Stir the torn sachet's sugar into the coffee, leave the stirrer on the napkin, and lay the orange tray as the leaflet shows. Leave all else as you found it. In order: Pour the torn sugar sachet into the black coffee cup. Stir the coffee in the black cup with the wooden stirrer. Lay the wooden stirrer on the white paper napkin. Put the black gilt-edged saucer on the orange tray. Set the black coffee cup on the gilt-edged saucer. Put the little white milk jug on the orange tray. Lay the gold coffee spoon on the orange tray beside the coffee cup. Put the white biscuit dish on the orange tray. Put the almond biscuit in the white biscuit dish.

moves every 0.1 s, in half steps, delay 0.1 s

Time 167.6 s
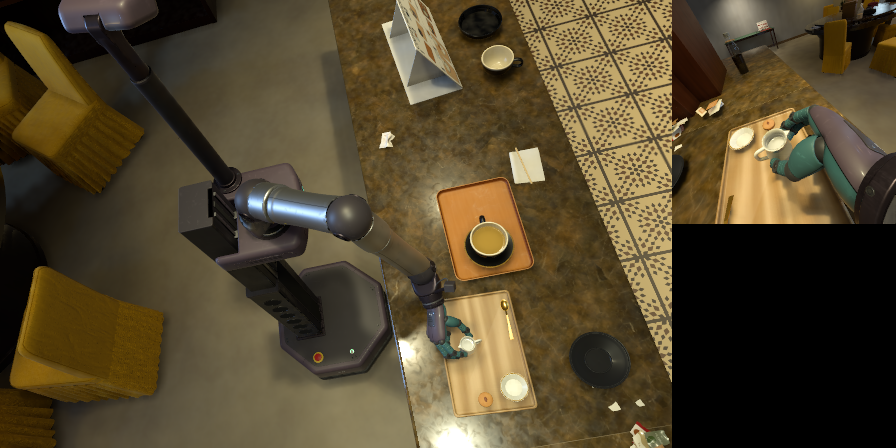C563 R507859328570565470461500408035t515521624i524572625m506571625r490543556l478542551e450744373

R469476640500448500500
R471478639502448499500
R474476640501448497500
R476476640501450497500
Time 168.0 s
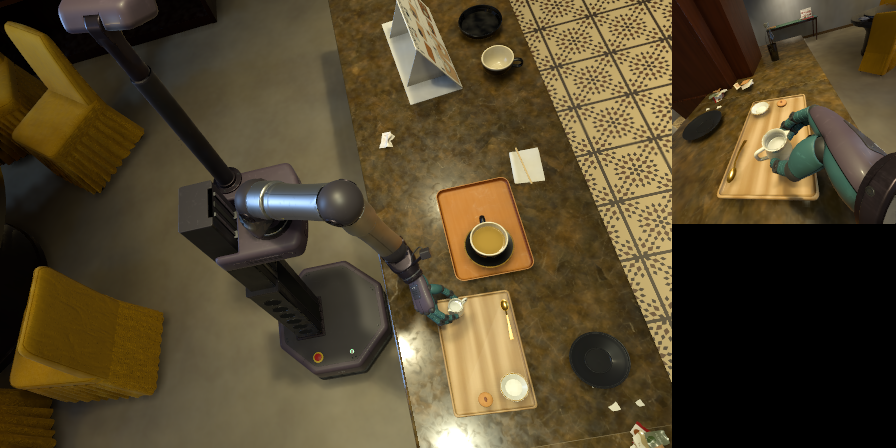C563 R502856350575565490487500401035t515521624i524571625m506571625r490543556l478542551e448739376

R478476641500450500500
R483476641500450500500
R487478642500450500500
R493482641502450499500
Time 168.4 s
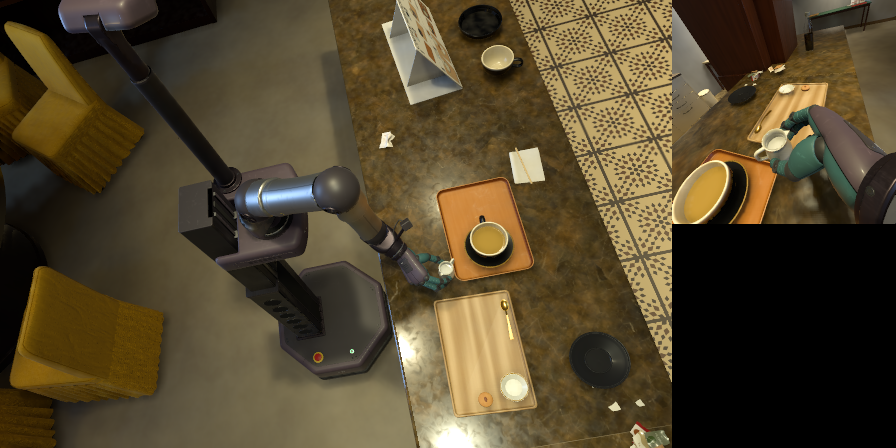C563 R498851379574565516521500402035t515521624i524571625m506571625r490543556l478542551e447734383

R502488642502450499500
R511494641500448500500
R524506638500446500500
R536518634500446500500
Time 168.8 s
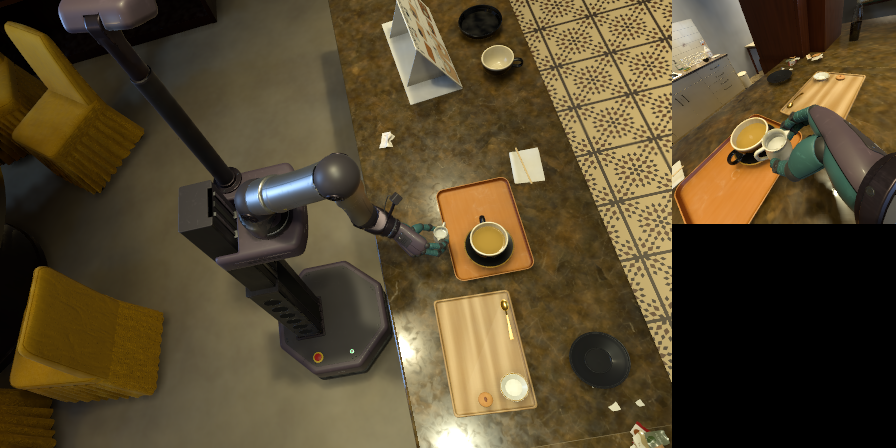C563 R498849401568565535546500411035t515521624i524572625m506571625r490543556l478542551e448733388

R547534625502448499500
R554546616502450499500
R556556597502454499500
R550560577500462500500
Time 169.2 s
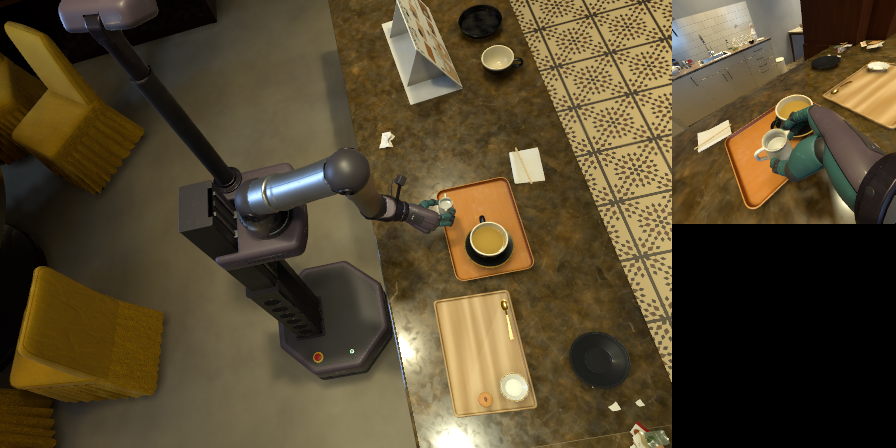C563 R505854424553565554571500429035t515521624i524572625m506571625r490543556l478542551e454739393

R539560552499472498500
R526556531499482498500
R514540514
hold
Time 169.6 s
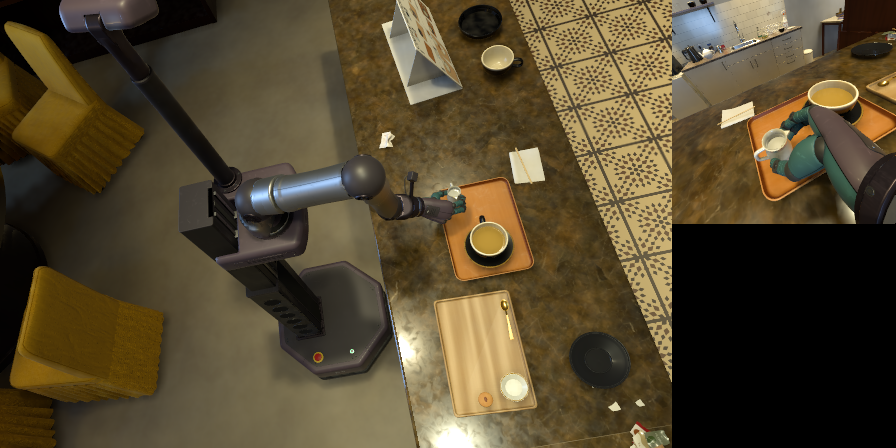C563 R513866437542565564584500445035t515521624i524572625m506571625r490543556l478542551e461752394

hold
hold
hold
hold
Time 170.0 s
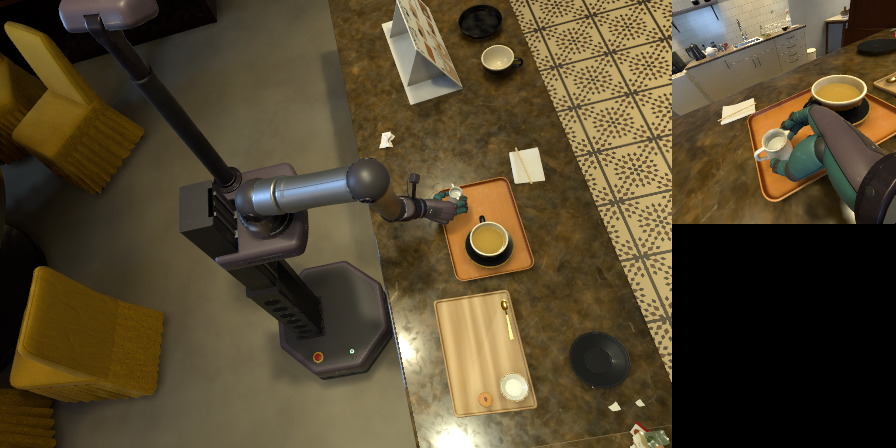C563 R513868437542565564584500446035t515521624i524572625m506571625r490543556l478542551e461753394

hold
R499498496
hold
hold
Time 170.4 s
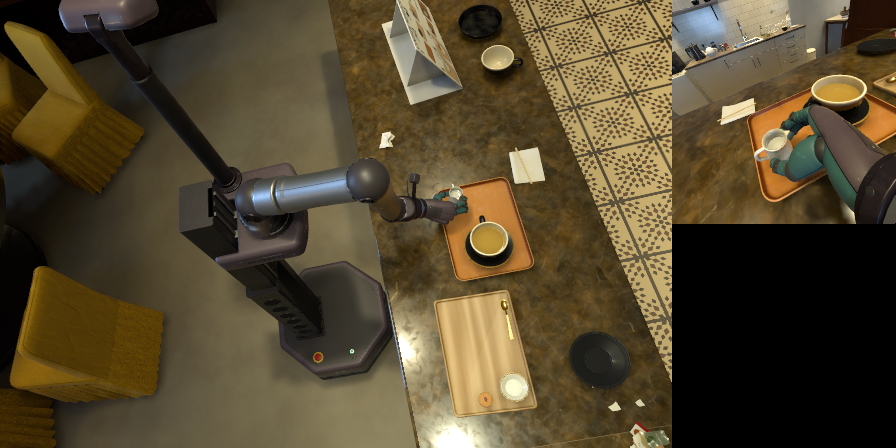C563 R513868437542565564584500445035t515521624i524572625m506571625r490543556l478542551e461753394

hold
R497510499
R497522499
R497534499
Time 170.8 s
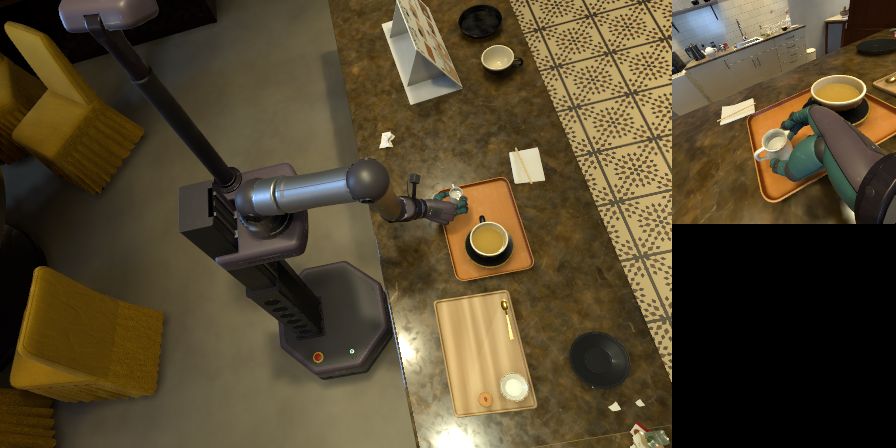C563 R513868437542565564584500445035t515521624i524572625m506571625r490543556l478542551e461753394

R499534498
R497528497
R499518496500500500500
R497510499
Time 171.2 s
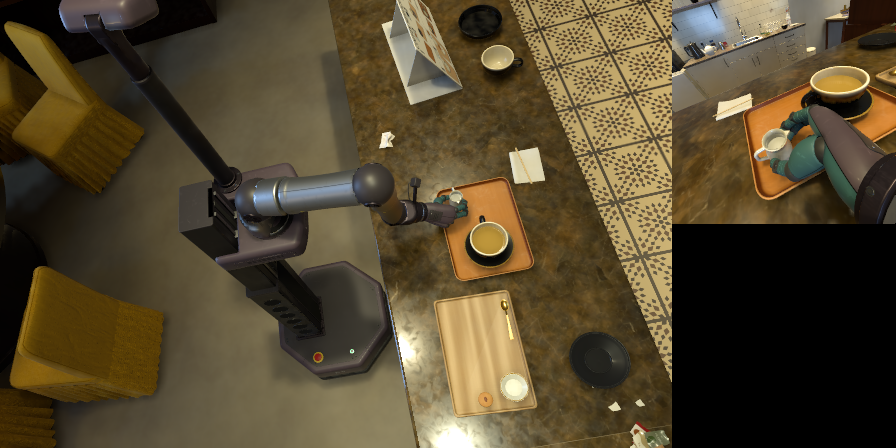C563 R513874437542565564584500446035t515521624i524572625m506571625r490543556l478542551e464759394

R497504499
hold
hold
Rt501512498i499493499m499495499
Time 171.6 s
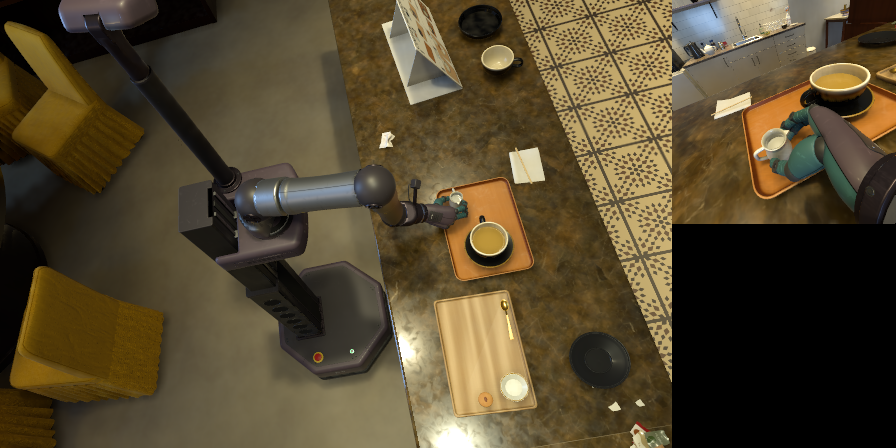C563 R513875437542565564584500446035t516521624i524572625m506571625r490543556l478542551e464760394

Rt500505500i500497500m500498500
Rt500499500i500501500m500501500
Rt500497500i500503500m500503500
Rt500495500i500505500m500505500
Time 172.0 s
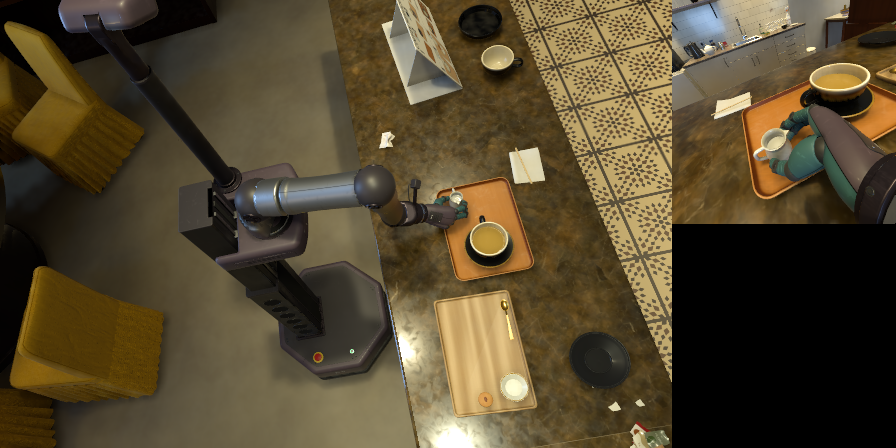C563 R513875436542565564584500446038t516519625i524573626m506572625r490543556l478542551e464760394

Rt499492500i500508500m500509500r500499502l500499501
Rt499494500r500498506l501498505
Rt499497500i499504500m500504500r500499504l500498504
Rr500497504l501499506
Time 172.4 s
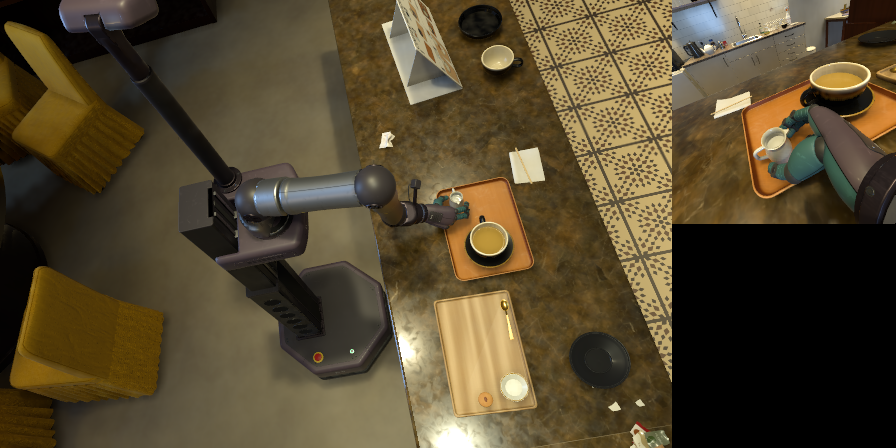C563 R513875437542565564584500446054t515512625i524581626m506581625r490541560l478540554e464760394

Rr500498504
Rl501499504
Rr500500502l500500502
Rr500500502l500500501
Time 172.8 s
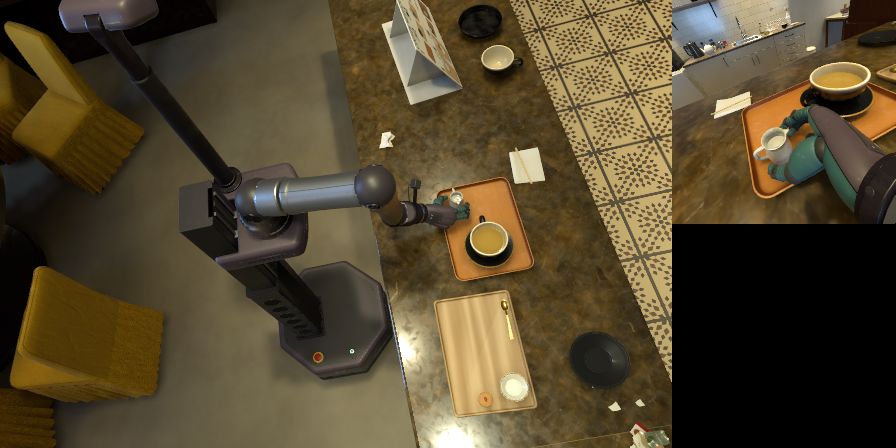C563 R513875437542565564584500446054t515512625i523581626m506581625r490539564l479539559e464760394

Rr500501501
R497496499r500501501
R497484499
R497466499
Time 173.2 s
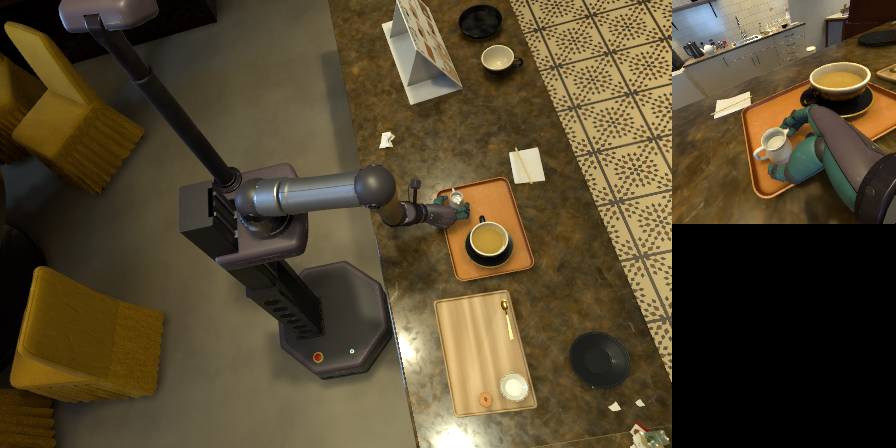C563 R513875437542565564584500446054t515512625i523581626m506581625r490540565l479539560e464760394

R499442498
R499422498
R500420500
R498430501
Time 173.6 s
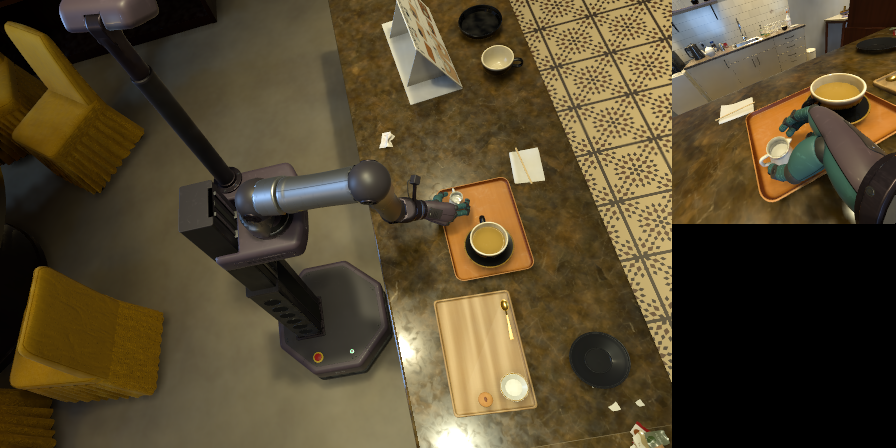C563 R513867436542565564584500445054t515512625i523581626m506581625r490540566l479539560e461752394

R498454501
R497476499
hold
hold
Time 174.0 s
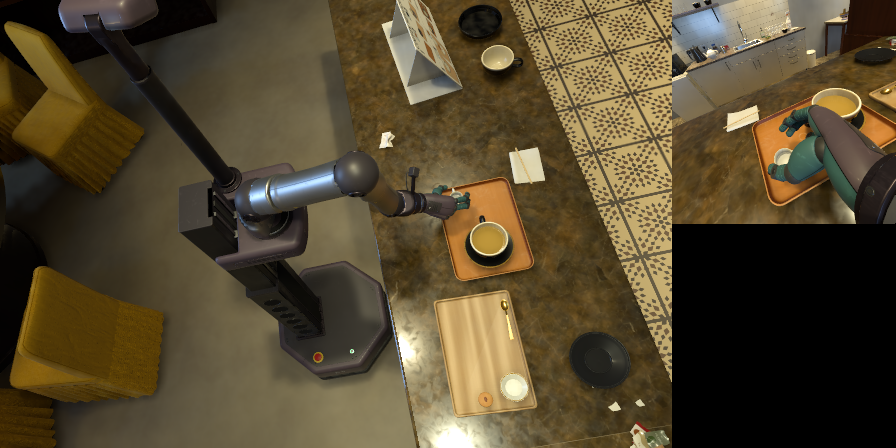C563 R513858437542565564584500445054t515512625i523581626m506581625r490540566l479539560e456743394

hold
Ri500501500
Rt500495501i499506501m499489496
Rt500487501i496515501m498474482
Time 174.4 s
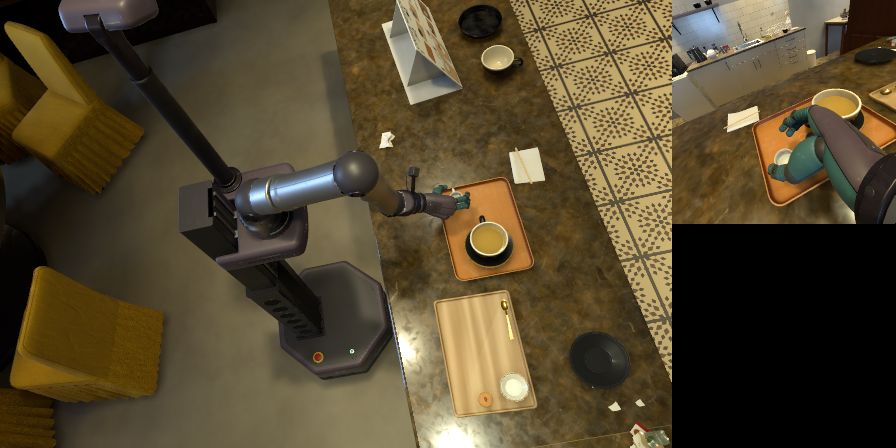C563 R513858437542565564584500446055t515512625i523582626m506581625r490540566l479539560e456743394

Rt500480499i494519499m499467464
Rt500482497i494516497m501476460
Ri495509497m501489471
Rm501497486
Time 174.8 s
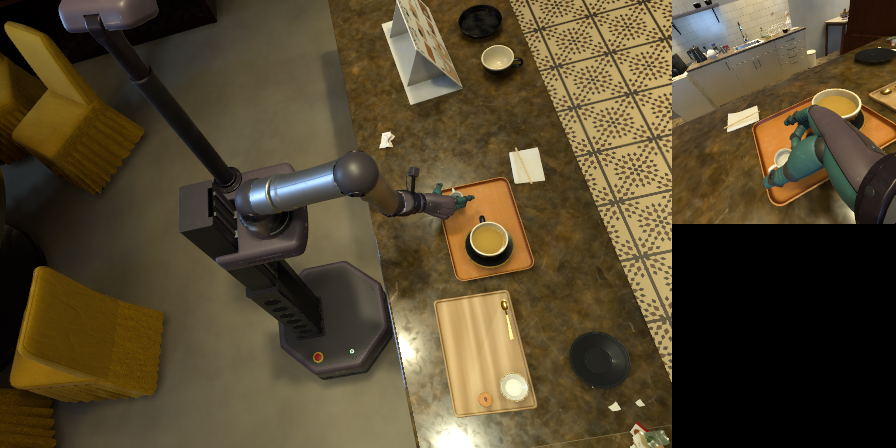C563 R513858437542565564584500446066t515493624i518602625m505546589r490540566l479539560e456743394

Ri499501500m501499494
hold
R496494495497500499500t500515502i500488502m500500499
R493482488489500493500t500518502i500488502
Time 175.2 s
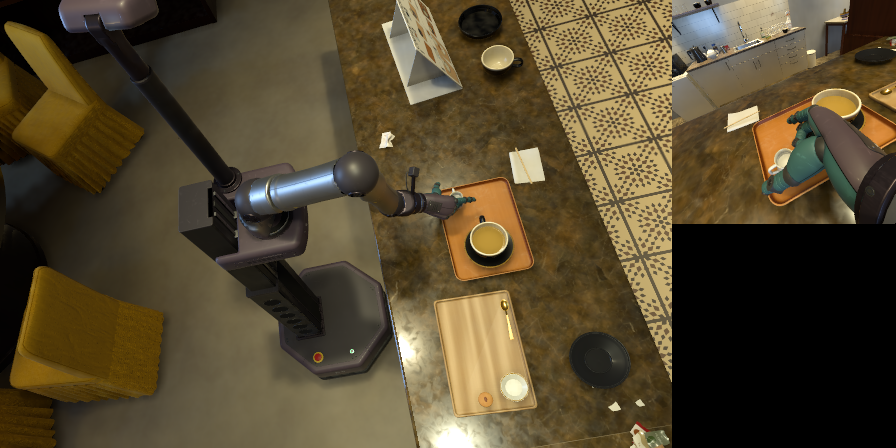C563 R513858437542565564584500446070t515489623i515604624m507543575r490540566l479539560e456743394

R490470474479500489500t500515501i500489500
R484462459466500483500t500511500i500497498
R483460444454500479500t500512500i500499498
R484464434445498480500t500513500i500493499
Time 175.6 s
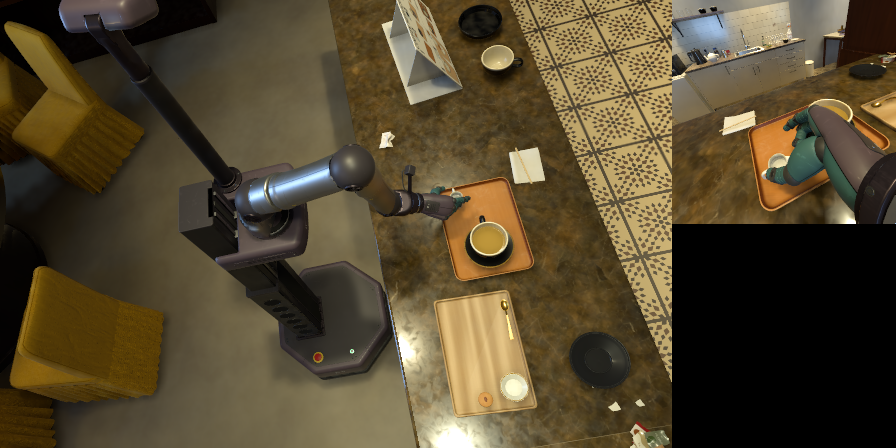C563 R512854433545569557584489446044t515507625i515589626m506543575r490540566l479539560e454739397

R486468424441498484500t500511500i500489500
R490472416440496488500t500509500i500489500
R493474407438494495500t500508500i500488500
R499476396439492502500t500509500i500488500
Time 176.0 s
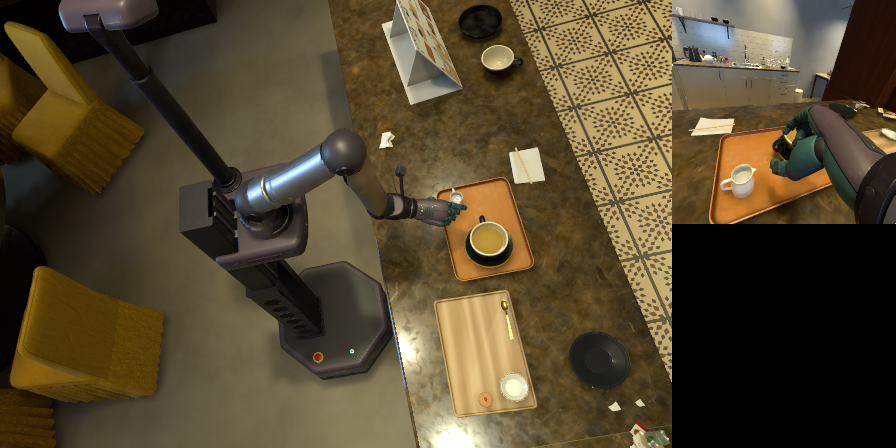C563 R510849419552579532582464456025t515521625i515579626m506543575r490540566l479539560e451733403

R508478384439492508500t500505500i500487500
R518484371440490512500t500504500i500494500
R530490363444490515500t500501500i500496500
R541500359447488518500t501506498i501494498m500500499
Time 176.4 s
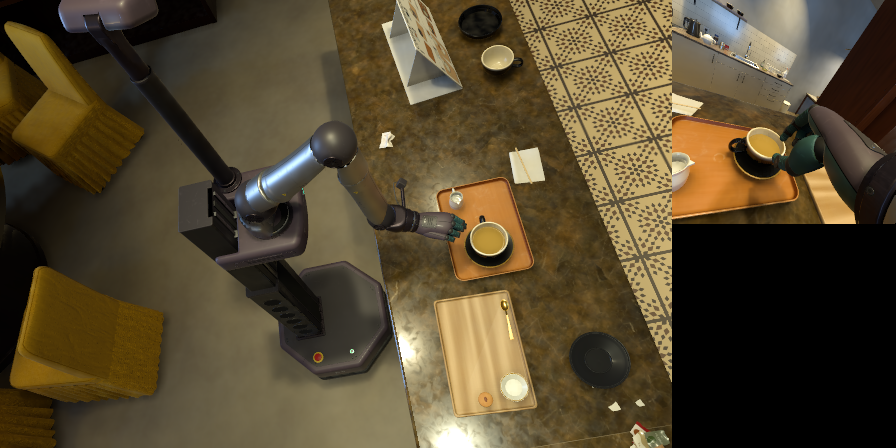C563 R512846399549587504585453476010t515529625i515565626m506543574r490540566l479539560e447728405

R550510361451488523500t500502500i500497500m500501500
R561522366452486527500t500504499i500496499m500500499
R568532374453486528500t501507498i501493498m500500497r500500498l500500498
R573544383456486531500t500499500i500501500m500500501r500500501l501500500
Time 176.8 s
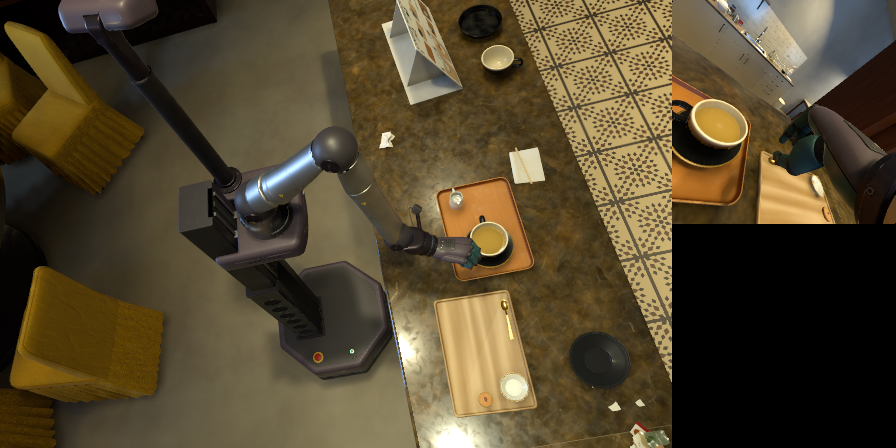C563 R522848372537590478592462499003t515533624i516560625m506543574r490540566l479539559e450732401

R572552396461488532500m500500501r500500501l500500501
R566556413466490530500m500500502l500500501
R554558435476492526500
R538556458484494519500
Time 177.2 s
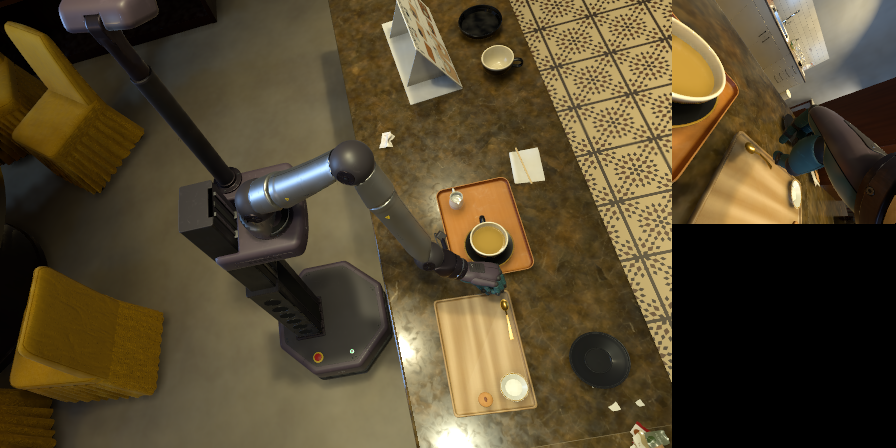C563 R534857353522588459597481513006t515532624i516562625m506543574r490540566l478539560e457744398

R523546476490496512500
R509528490
hold
R498502501
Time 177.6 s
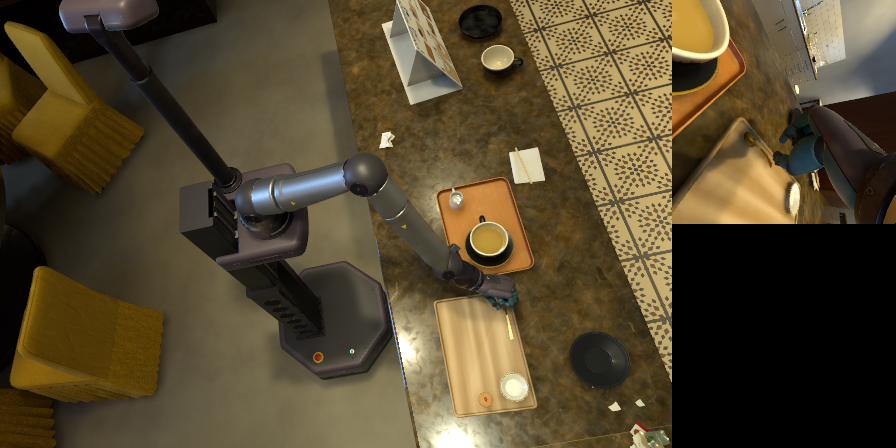C563 R538864349517587454598489516006t515531624i516562625m506543574r490540566l478539560e460750397

hold
hold
hold
hold
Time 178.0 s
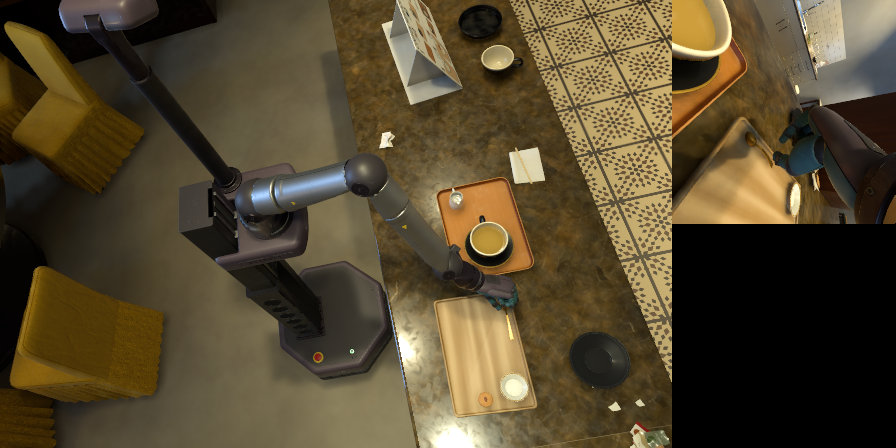C563 R538865349517587454598489516006t515531624i516562625m506543574r490540566l478539560e460750397

hold
R499498503
hold
hold
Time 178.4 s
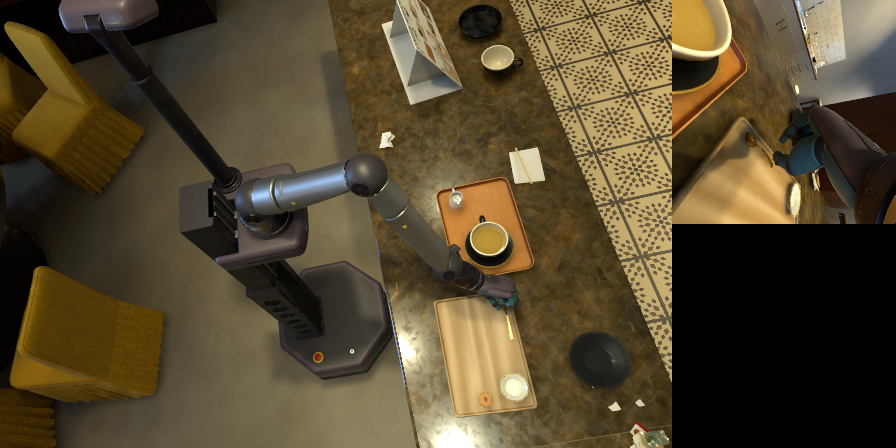C563 R538865349517587454598489516006t515531624i516562625m506543574r490540566l478539560e461750397

hold
R500510489t500503500i500498500
R504522477t500504499i500497499
R505538473t501513496i502488496m500500497r500500498l501500498
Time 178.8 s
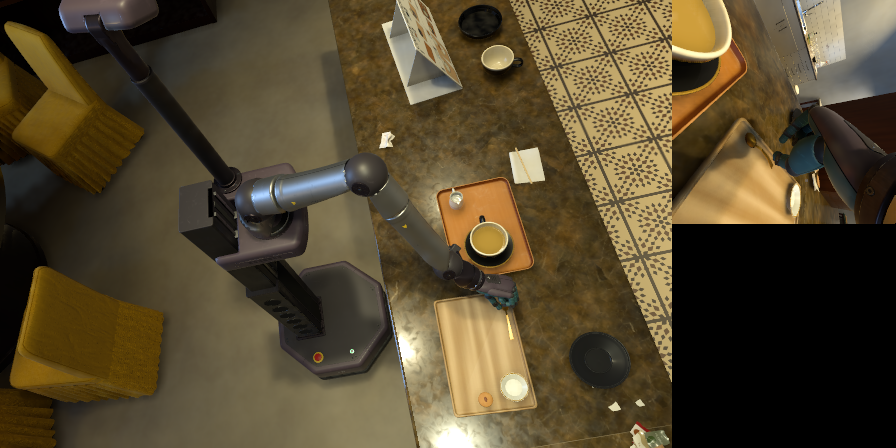C563 R538865349517587454598489516005t515532624i516562625m506543574r490540566l478539560e461750397

R506548476t500503499i500497499m500500499r500500499l501500500
R503552486t501509497i501492497m500500498r500500498l500500498
R502548493t501514495i502487495m500500497r500500497l500500497
R499536498t502516493i503485493
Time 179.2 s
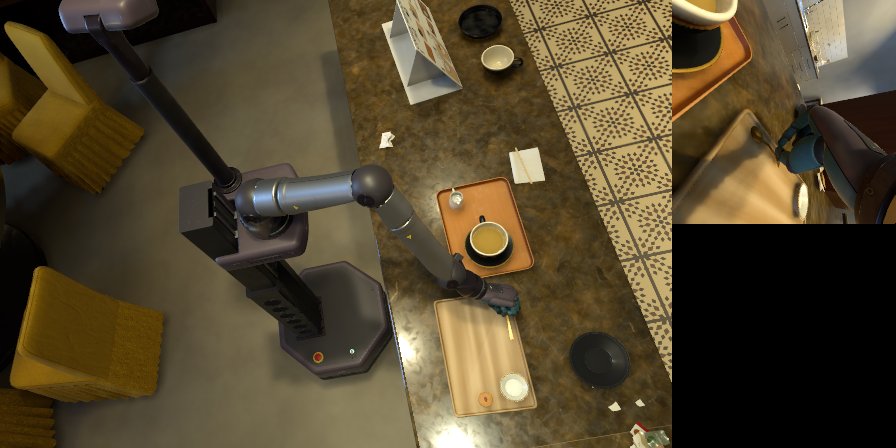C563 R539873345517587454598489516000t516540622i517554623m506543573r490540565l479539559e463758393

R497524499t500493503i499506503m500500503r500500502l500500502
Rt500496502i499505502m500500503
Rt500493503i498508503m500500503
Rt500501500i500499500
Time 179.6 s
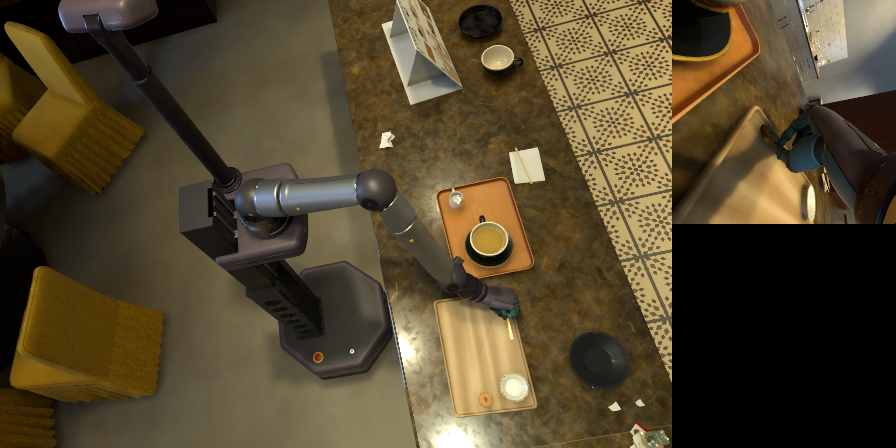C563 R539878344517587454598489516000t515538623i516557625m507543573r490540565l479539559e464762393

R498500501t501504499i501495499m500500497r500500497l500500497
Rt500497500i499501500
Rt500498501i499502501m500500501r500500501l500500501
Rt501500500i499500500m500500502r500500502l501500502
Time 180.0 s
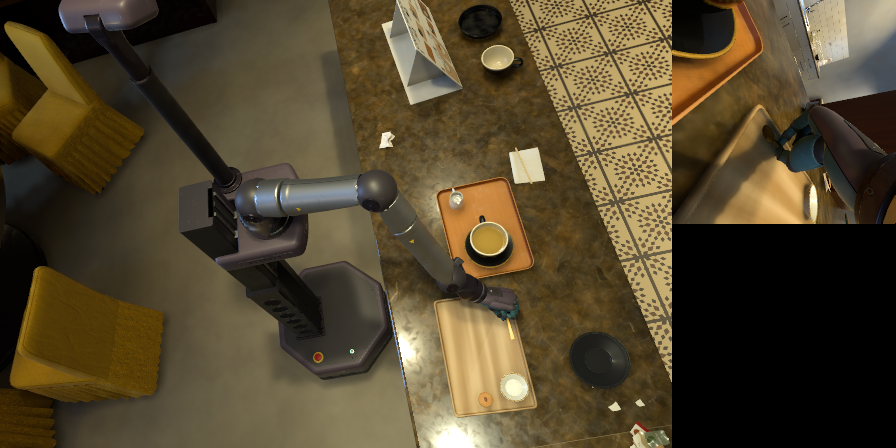C563 R540878344517587454598489516000t515539623i516556625m507543571r490540563l478539557e464762393

Rt501501500i500499499m499500500r500501500l501500500
Ri500498499m500500498
Rr500500498l500500498
Rm500500498
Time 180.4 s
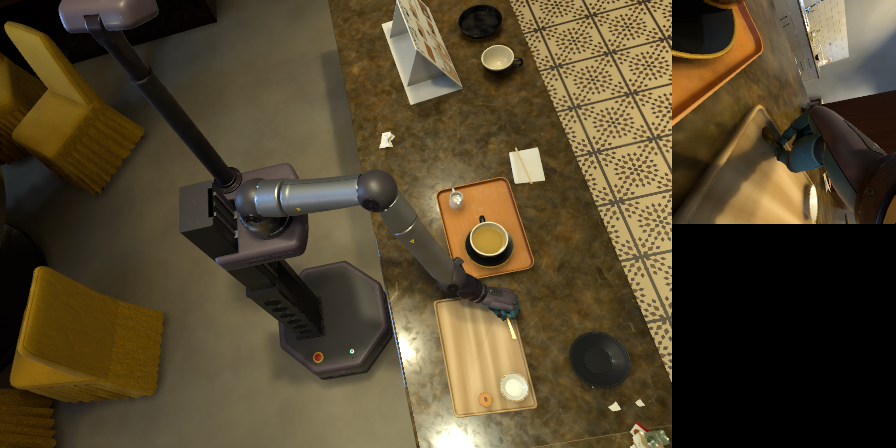C563 R540878344517587454598489516000t514539623i516556624m506543572r490541564l479539557e464762393

Rt501501500
hold
hold
Rr500501499
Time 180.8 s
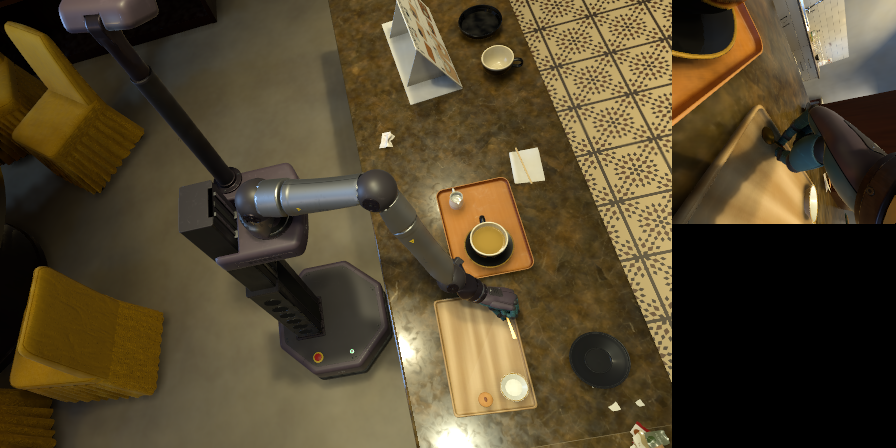C563 R540878344517587454598489516000t514539623i516556625m506544570r490540563l479539557e464762393

R497498499
hold
hold
R498496501
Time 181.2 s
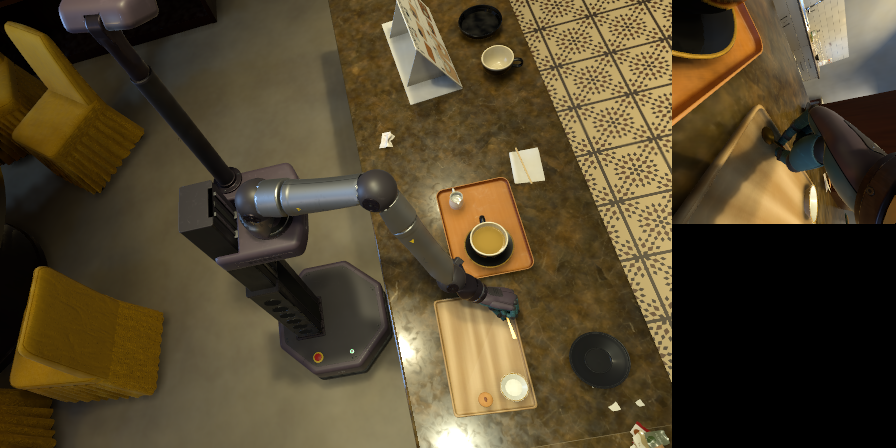C563 R540878344517587454598489516000t515539623i516556625m506544570r491541562l479539556e464762393

hold
R498494501
R498494501
R498492501t500501500
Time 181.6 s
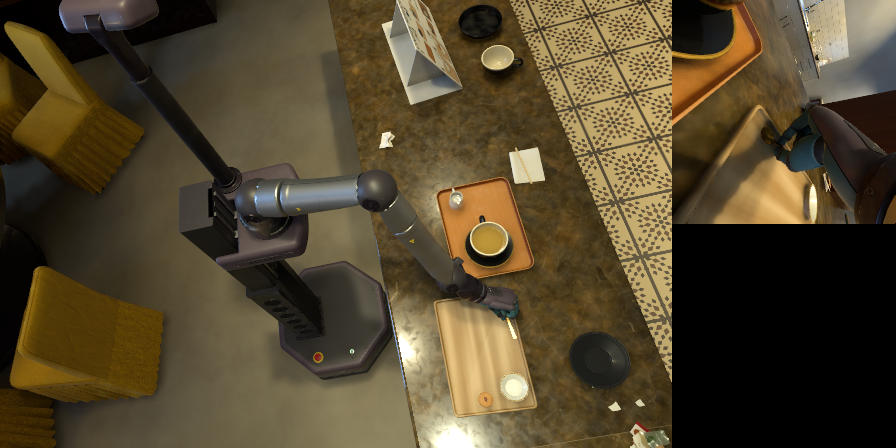C563 R540878344517587454598489516000t515539624i516556625m506544570r491541562l479539556e464762393

R498490501
R497488499
R497486499
R497484499
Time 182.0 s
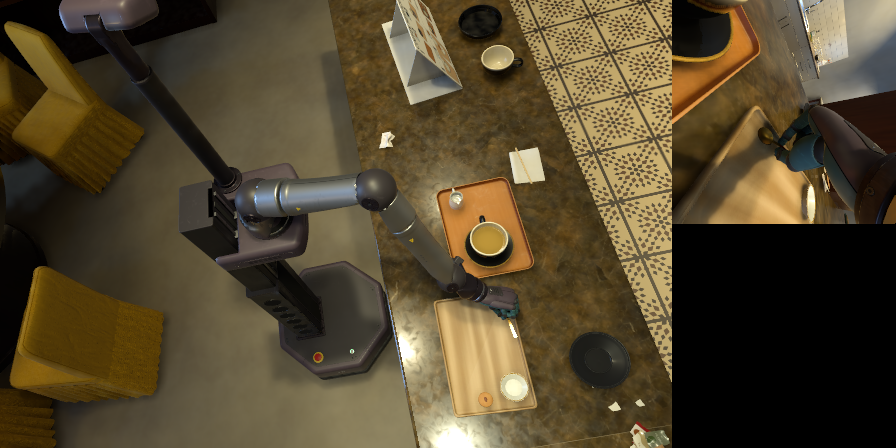C563 R540876344517587454598489516000t515539624i516556625m506544570r491541562l479539556e464761393

R498484501
hold
hold
hold
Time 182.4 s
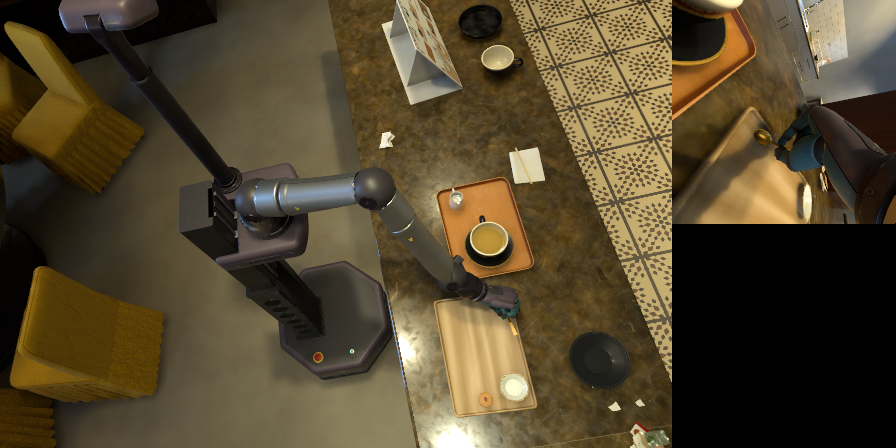C563 R540874344517587454598489516000t515539624i516556625m506544570r491541562l479539556e463759393

hold
R498502501
R498506501
R496510501
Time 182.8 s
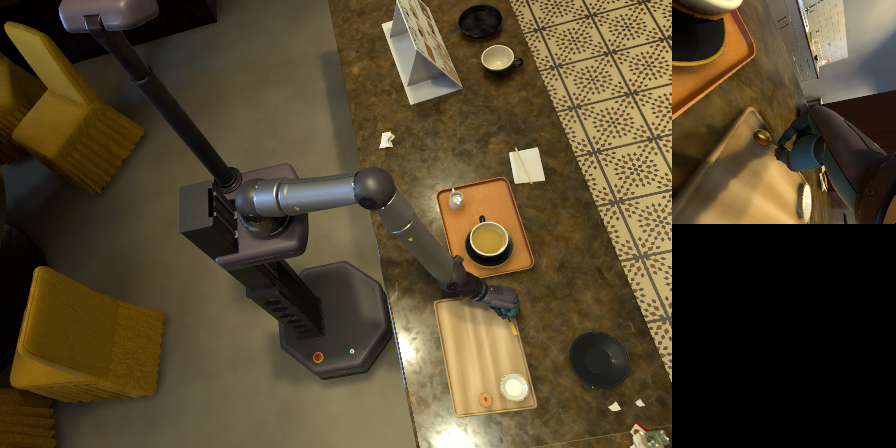C563 R540874344517587454598489516000t515539624i516556625m506544570r491541562l479539556e463759393

R497510499
R497510499
R497510499t499501499
R496508501
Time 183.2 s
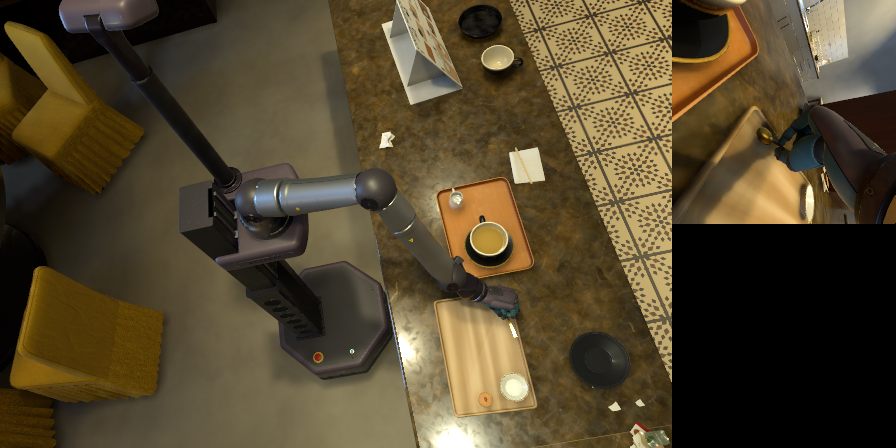C563 R540876344517587454598489516000t515539624i516556625m506544570r491541562l479539556e464761393

hold
R498502501
R498500501t500501500
hold
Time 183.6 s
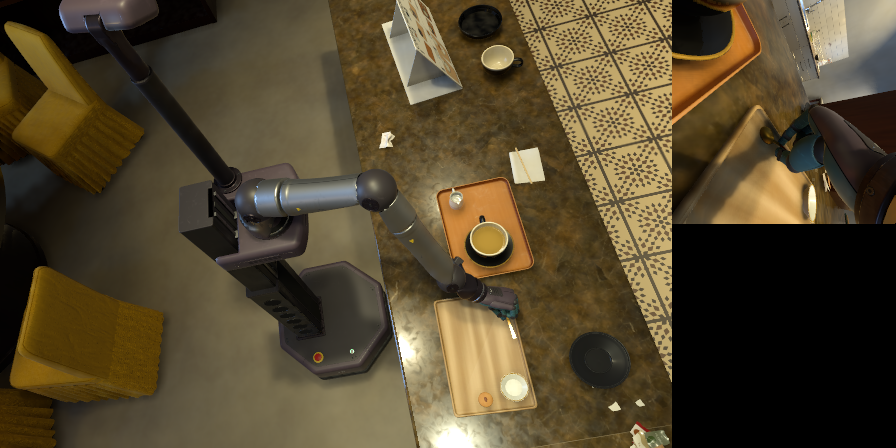C563 R539877344517587454598489516000t514539623i516556625m506544570r491541562l479539556e464762393

hold
Rt501502500
Ri500499500m500500499l500501499
Rm500500498r499500499
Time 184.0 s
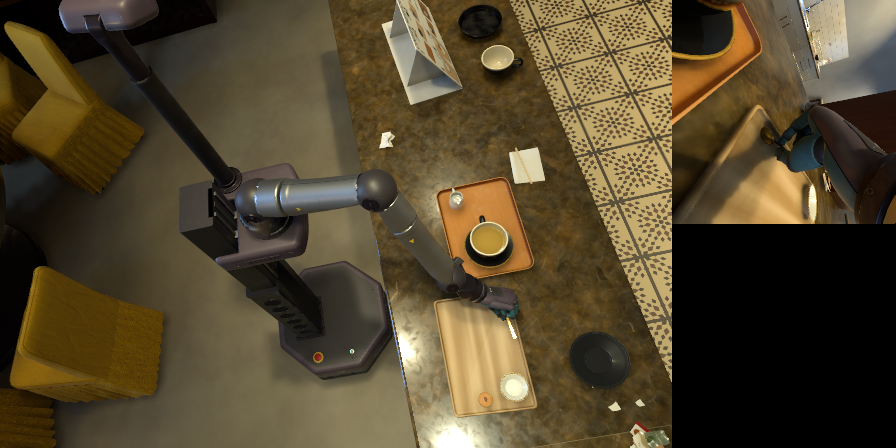C563 R540878344517587454598489516000t514539624i516556625m506544570r491541562l479539556e464762393

hold
Rt500503499i500498499
hold
hold
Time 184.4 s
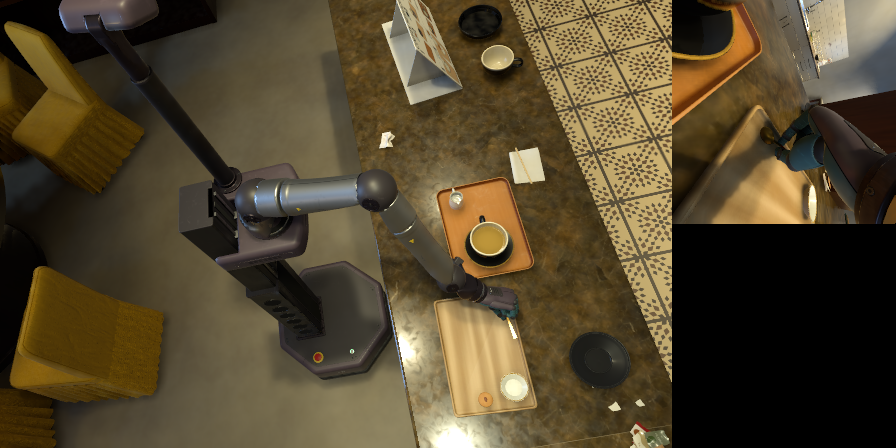C563 R540877344517587454598489516000t515539624i516556625m506544569r490541561l478540556e464762393

hold
hold
hold
R498476501
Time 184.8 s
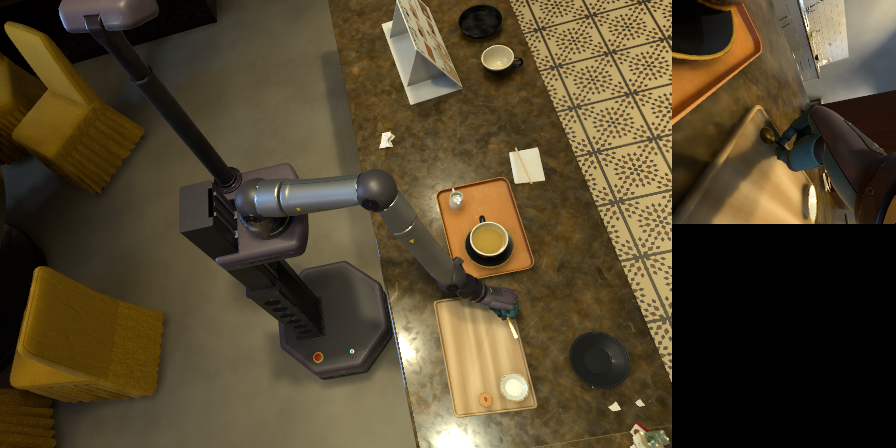C563 R540877344517587454598489516000t514540623i516556624m506544569r490541561l478540556e464762393

R499454503500498500500i500499500
R502424512496488500500t501500500i500499500
R503412525491476499500t500500501i500500501m500500506r500499505l501499504
R510402543487464499500t500501501i500499501
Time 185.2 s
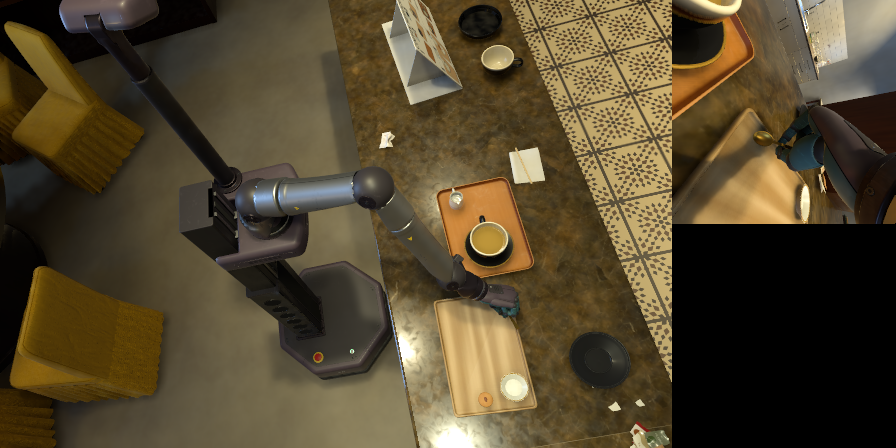C563 R540869345519587454597489519000t515541623i516555624m506544569r490541561l478540556e461753392

R513404557485454499500i500498501
R514410572485448499500t500503500i500496500
R513420581485444499500i500497499
R513432591485444501500t501507498i501494498m500500497r500500498l500500498
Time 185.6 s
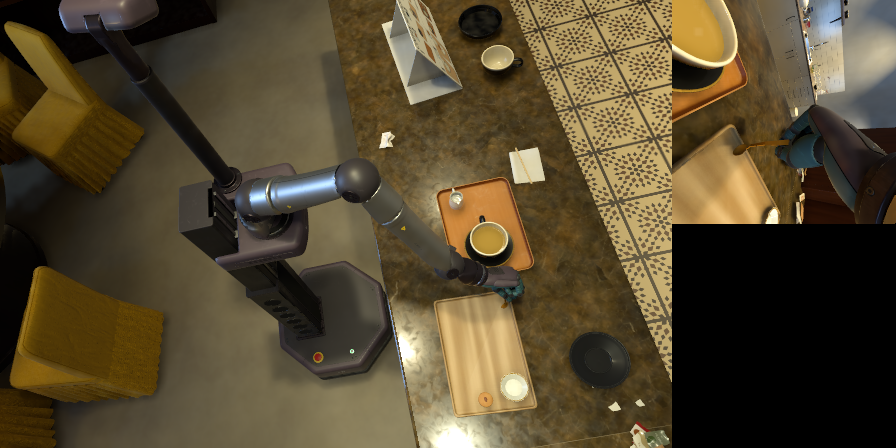C563 R543853356532582453589492546000t515541624i516554626m506544574r490540566l479539559e454740389

R513442598485444501500i501494498r500500497
R508462572490460502500m500500497r500500497l500500497
R502482540m500500497r500500497
Rm500500497r500500497l501501498
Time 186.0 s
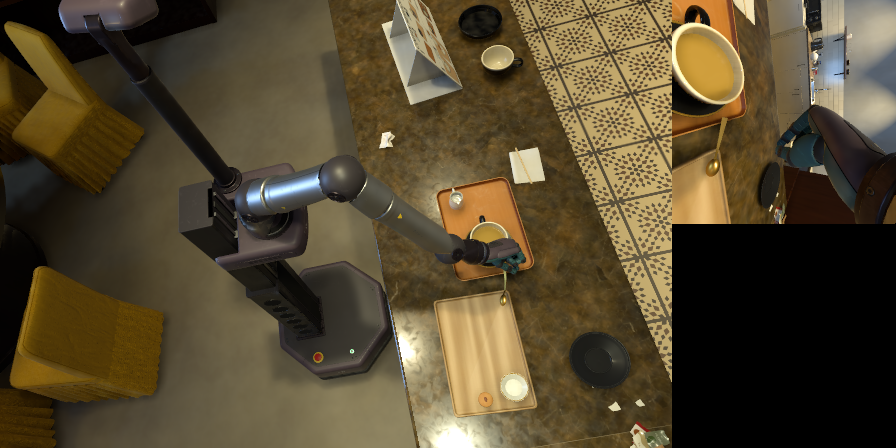C563 R546844369544579457573496569000t515542624i516553626m506544571r490540563l479539557e450735388

Rt501505498i501495498m500500497l501501498
Rt501504499r500501498l500501498
Ri501496499r500501499l500500499
R496496500502502499500r500501500
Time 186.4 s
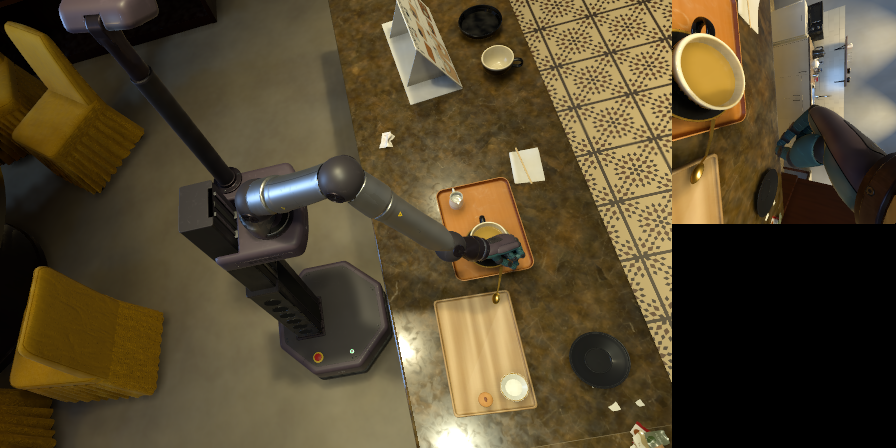C563 R546844371545579458571497571000t515542624i517553625m506544568r490540560l479540555e449735387

R495490498509510496500t500500499i500500499m500500502r500500502l500500501
R492484497519518495500t500493500i499506500m500500505l501498503
R489488493529530493500t500489500i499509500m500500506r500500502l501498503
R486498492538538492500i499508500m500499504r500500502l501499503
